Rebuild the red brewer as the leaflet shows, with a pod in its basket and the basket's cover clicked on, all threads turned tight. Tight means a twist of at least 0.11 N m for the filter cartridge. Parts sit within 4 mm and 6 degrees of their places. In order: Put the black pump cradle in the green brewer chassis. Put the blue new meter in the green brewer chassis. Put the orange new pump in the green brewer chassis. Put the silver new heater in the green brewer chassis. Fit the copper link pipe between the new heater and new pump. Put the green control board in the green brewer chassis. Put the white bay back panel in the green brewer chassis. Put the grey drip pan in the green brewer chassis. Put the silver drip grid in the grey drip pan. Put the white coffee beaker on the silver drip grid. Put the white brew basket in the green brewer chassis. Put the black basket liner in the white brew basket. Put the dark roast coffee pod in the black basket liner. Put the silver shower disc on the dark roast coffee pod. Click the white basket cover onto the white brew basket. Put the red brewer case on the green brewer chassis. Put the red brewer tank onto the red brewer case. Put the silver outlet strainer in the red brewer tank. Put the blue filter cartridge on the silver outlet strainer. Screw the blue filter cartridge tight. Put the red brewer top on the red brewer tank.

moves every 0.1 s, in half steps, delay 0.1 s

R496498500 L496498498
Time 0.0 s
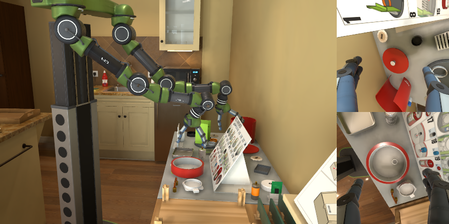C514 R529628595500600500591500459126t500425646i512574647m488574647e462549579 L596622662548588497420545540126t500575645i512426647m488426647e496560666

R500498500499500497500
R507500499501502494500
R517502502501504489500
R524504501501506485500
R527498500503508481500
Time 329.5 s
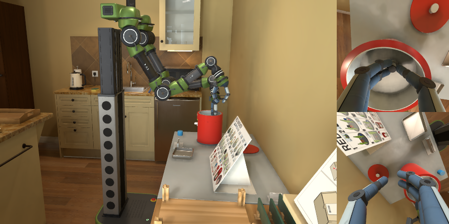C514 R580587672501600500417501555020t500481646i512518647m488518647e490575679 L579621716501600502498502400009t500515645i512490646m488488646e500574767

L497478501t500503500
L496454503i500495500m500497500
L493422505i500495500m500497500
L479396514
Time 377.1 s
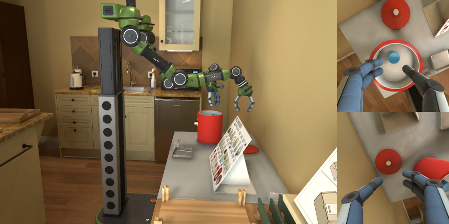C514 R620604678498600499405498532042t500470646i512529647m488529647e515554680 L577599719514598488439499421040t500529645i512472647m488472646e504572768

R530534506 L454404578469466500500
L448420586472468502500
R500504500 L443448590479472503500
L442472592483474503500
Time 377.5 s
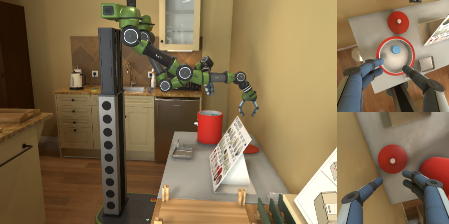C514 R626610679499600500404499528042t500470646i512529647m488529647e522544681 L569583733520594473457484411041t500529645i512472647m488472646e494579779

L444490593488476501500
L445498591493478501500
L445500591494478499500
L443500590495476497500
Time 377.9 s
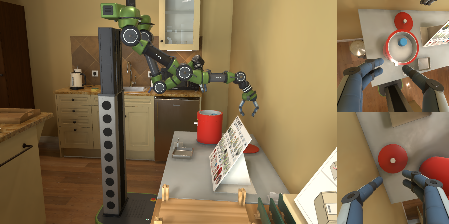C514 R625610679500600500404500528042t500470646i512529647m488529647e522544680 L562582746523593470467479408041t500529645i512472647m488471646e485582784

L445500586496476496500
L448500581496476496500
L459500564495480493500
L470500545496484496500
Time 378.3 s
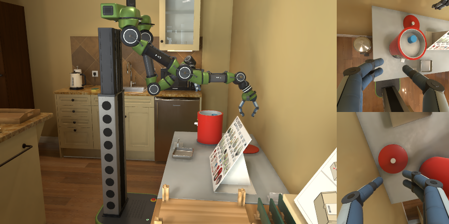C514 R626610679500600500404500528042t500470646i512529647m488529647e522544680 L553582761530591471480476405041t500529645i512472647m488471646e472586788

L483498525497490496500
hold
hold
hold
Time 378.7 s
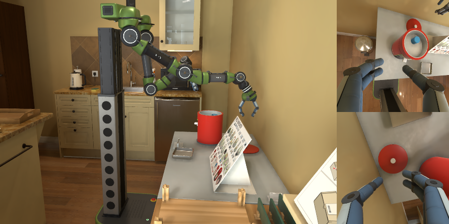C514 R626610679500600500404500528042t500470646i512529647m488529647e522544680 L551582765533590471484474405041t500529645i512472647m488471646e465586788

hold
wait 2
L496500498
L496502498
R496496498
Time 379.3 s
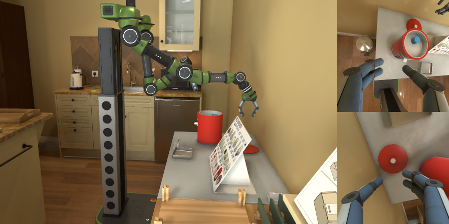C514 R626610679500600500404500528042t500470646i512529647m488529647e522544681 L551582765533590471485475405041t500529645i512472647m488471646e465586788

hold
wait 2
R496500500
R496504500e504502500 L498504499e502506501
R496516500e504512500 L498516499e502518501
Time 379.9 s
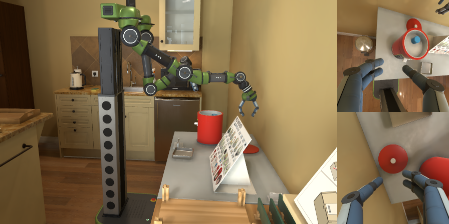C514 R625610679500600500404500528042t500470646i512529647m488529647e522545680 L551582765533590471485475405041t500529645i512472647m488471646e465587788

R496530498e504528500 L498532499e502532501
R496546498e504538500 L498546499e500544500
R496558498e506542501 L498558499e496552498
R498560499e506544501 L498560499e496554500
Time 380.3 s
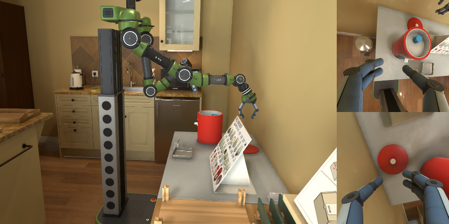C514 R625615679500600500404500528042t500470646i512529647m488529647e522549680 L551587765533590471485475405041t500529645i512472647m488471646e465591788

R497558501e506546501 L496560498e496554498
R497554501e504548500 L496556500e500554500
R496552500e504548500 L496554500e500554500
R496550498e504548500 L497550501e504554500
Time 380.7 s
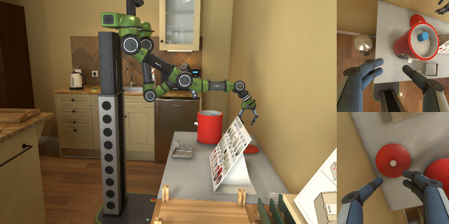C514 R626625679500600500404500528042t500470646i512529647m488529647e523557680 L551597765533590471485475405041t500529645i512472647m488471646e464600788

R496550498e504548500 L498550499e504554500
R496550498e504548500 L498552499e504554500
R496550500e504548500 L498552499e502554501
R496550500e504548502 L498552499e502552501
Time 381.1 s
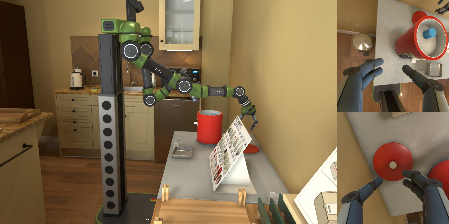C514 R625634679500600500404500528042t500470646i512529647m488529647e523566680 L551606765533590471485475405041t500529645i512472647m488471646e464609788

R496548500e504548502 L498550499e504552500
R496550498e504546500 L498552499e502552501
R498550499e504546500 L498550499e504552500
R498550499e504546500 L498550499e504554500
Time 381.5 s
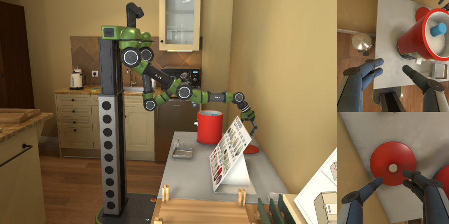C514 R625644679500600500404500528042t500470646i512529647m488529647e523577680 L551616765533590471485475405041t500529645i512472647m488471646e464620788

R497546501e502550501 L497546501e506554501
R496536500e502550501 L497536501e511550501
R496522500e502534501 L497522501e511534501
hold
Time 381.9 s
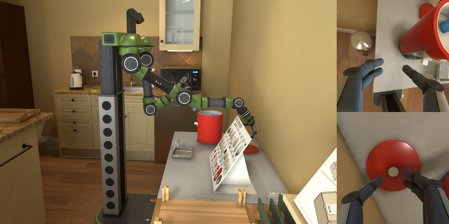C514 R625651679500600500404500528042t500470646i512529647m488529647e522586680 L551623765533590471485475405041t500529645i512472647m488471646e465628788

hold
hold
hold
R496504498
R496510498
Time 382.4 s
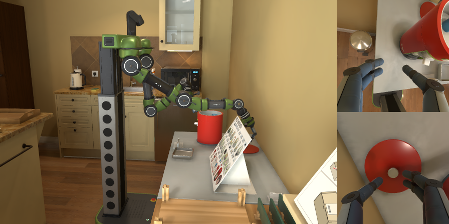C514 R625652679500600500404500528042t500470646i512529647m488529647e522586680 L550624765533590471485475405041t500529645i512472647m488471646e465628788

R496522500
R496530500498500499500
R496536500
R496538500
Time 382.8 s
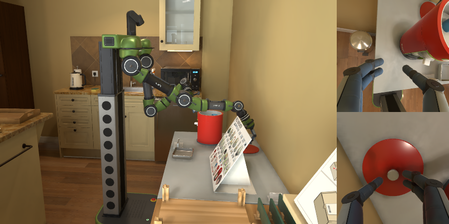C514 R625656679500600500404500528042t500470646i512529647m488529647e523586681 L551624765533590471485475405041t500529645i512472647m488471646e465628788

R496534500
R496526500
hold
hold
